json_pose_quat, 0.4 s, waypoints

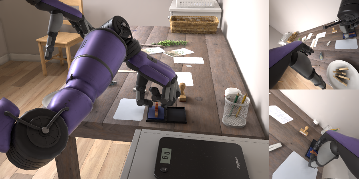R 892 -386 24, -1 1 -100, 77 -64 -1, 11, tips 30 56 196, 30 110 198, 11 76 130, -18 70 116, -37 68 104. L 714 -24 196, 0 0 -100, -100 0 0, 168, tips 26 19 216, 37 -183 218, 7 -183 219, -22 -184 213, -49 -181 180. Camera 289 -1124 551, 51 75 -43, 82 -57 -1
{"right": {"position": [0.892, -0.386, 0.024], "rotation": [0.004, -0.904, -0.427, 0.002], "gripper": 0.011, "thumb": [0.030, 0.056, 0.196], "index": [0.030, 0.110, 0.198], "middle": [0.011, 0.076, 0.130], "ring": [-0.018, 0.070, 0.116], "little": [-0.037, 0.068, 0.104]}, "left": {"position": [0.714, -0.024, 0.196], "rotation": [0.000, 0.708, -0.707, 0.000], "gripper": 0.168, "thumb": [0.026, 0.019, 0.216], "index": [0.037, -0.183, 0.218], "middle": [0.007, -0.183, 0.219], "ring": [-0.022, -0.184, 0.213], "little": [-0.049, -0.181, 0.180]}}

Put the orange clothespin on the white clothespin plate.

{"right": {"position": [0.892, -0.386, 0.022], "rotation": [0.004, -0.905, -0.426, 0.001], "index": [0.029, 0.109, 0.198]}}
